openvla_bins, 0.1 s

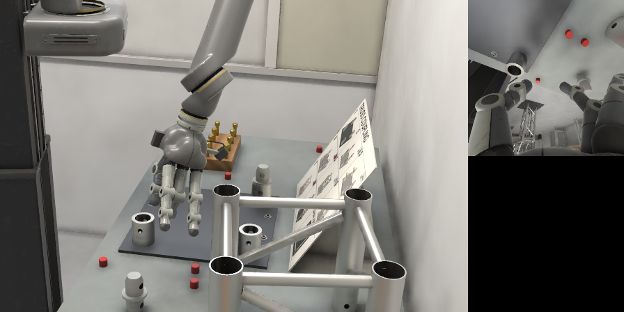R -151 101 1318, -35 90 24, 36 37 -86, 54, tips 0 -39 176, 30 123 159, 0 38 178, -30 122 159. Base. Camera 775, 4 -91 -41

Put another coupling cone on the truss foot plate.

125 135 113 130 143 126 90 128 128 128 128 128 128 128 128 128 128 128 128 128 128 128
